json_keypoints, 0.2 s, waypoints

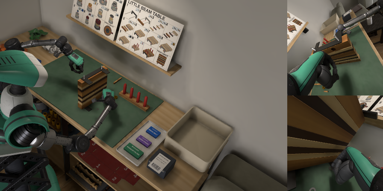R 612 144 863, 0 47 -88, 34 83 44, 0, tips 21 44 81, 17 47 124, 6 43 75, -10 40 66, -22 39 60. L 467 252 1031, 0 1 -100, -74 67 0, 0, tips 17 -40 106, 19 -51 107, 7 -44 67, -10 -41 60, -22 -40 55. Base. Camera 45 -1182 2232, 41 62 -67, 89 -44 14
{"right": {"points": [611.5, 87.9, 969.3, 608.5, 136.0, 859.0, 615.4, 152.6, 867.8], "thumb": [21.3, 44.3, 80.5], "index": [17.2, 47.5, 124.4], "middle": [5.9, 43.1, 74.7], "ring": [-10.3, 39.9, 66.3], "little": [-22.4, 39.0, 59.9]}, "left": {"points": [467.1, 251.1, 1151.0, 459.7, 258.4, 1031.1, 474.6, 245.0, 1031.0], "thumb": [17.3, -39.6, 105.7], "index": [19.2, -51.4, 107.0], "middle": [6.9, -44.3, 67.3], "ring": [-9.8, -41.4, 60.2], "little": [-21.7, -39.8, 54.9]}, "base": [0.0, 0.0, 0.000]}

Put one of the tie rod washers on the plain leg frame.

{"right": {"points": [614.3, 88.1, 962.1, 611.9, 136.3, 851.8, 618.9, 152.8, 860.6], "thumb": [21.2, 43.7, 80.6], "index": [17.4, 48.1, 124.3], "middle": [5.8, 43.1, 74.6], "ring": [-10.3, 39.6, 67.1], "little": [-22.4, 39.0, 59.8]}, "left": {"points": [467.0, 250.3, 1151.1, 459.5, 257.6, 1031.1, 474.3, 244.2, 1031.1], "thumb": [17.4, -41.5, 104.8], "index": [19.3, -49.8, 106.3], "middle": [6.8, -44.4, 66.7], "ring": [-9.9, -41.0, 60.4], "little": [-21.4, -39.7, 55.0]}}
